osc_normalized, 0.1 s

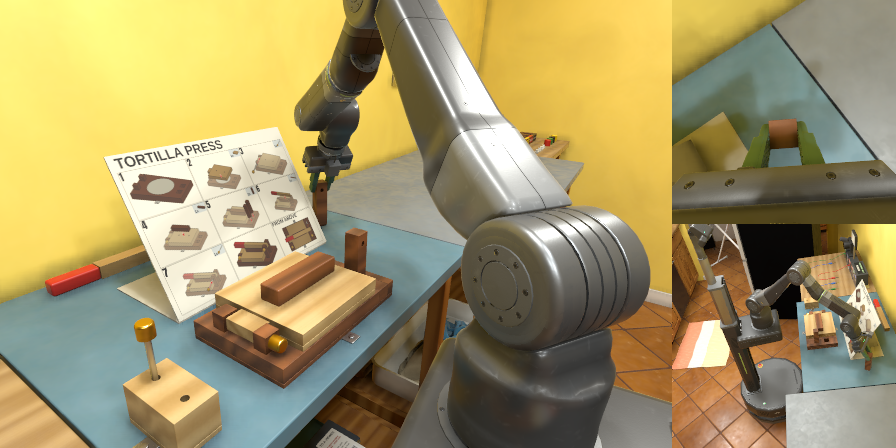R 603 -521 112, 40 -30 -87, -61 -79 0, 29. Base. Camera 75 403 429, 43 -82 -37, -88 -47 2

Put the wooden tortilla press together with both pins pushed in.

[-0.043, 0.030, 0.052, -0.004, 0.013, 0.028, 0.99, 0.000, 0.000, 0.000]
